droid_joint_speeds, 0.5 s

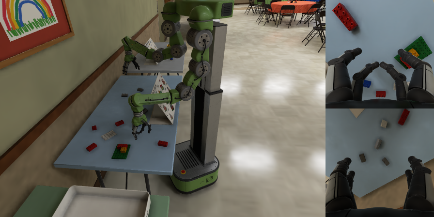R joints 46 -20 80 53 118 150 46, 359 -487 1043, 0 0 -100, 90 43 0, 126, tips 18 -74 147, 18 74 147, -18 74 147, -18 -74 147. L joints -2 -3 25 77 139 121 -23, 476 179 862, 1 0 -100, 96 28 1, 83, tips 18 49 147, 18 -49 147, -18 -8 146, -18 8 147. Torso joints 831. Base. Camera 649 1161 1680, -27 -80 -54, -93 36 -6

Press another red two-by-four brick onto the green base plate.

[0.00, 0.00, 0.00, 0.00, 0.00, 0.00, 0.00, 0.00, 0.000, 0.000, 0.000, 0.000, 0.000, 0.000, 0.000, 0.000, 0.000, 0.000, 0.000, 0.000, 0.13, -0.19, -0.12, 0.28, 0.03, -0.04, 1.47, 0.34, 0.000, 0.000, 0.000, 0.000, 0.000, 0.000, 0.000, 0.000, 0.000, 0.000, 0.000, 0.000, 0.000, 0.000, 0.000, 0.000]
